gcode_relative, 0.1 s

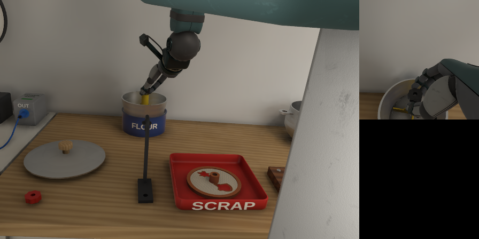R 629 39 129, 36 47 -81, 79 -62 -1, 25, tips 15 26 124, 24 66 126, 6 65 125. Camera -205 274 384, 86 -36 -37, -36 -93 9

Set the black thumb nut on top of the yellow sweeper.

G91 G1 X0.7 Y0.7 Z0.5 A-5.7 B7.0 C8.2 S34.2
M100 (thumb) -0.1 -2.0 0.1
M100 (index) -0.1 2.9 -0.4
M100 (middle) -0.2 3.2 0.1
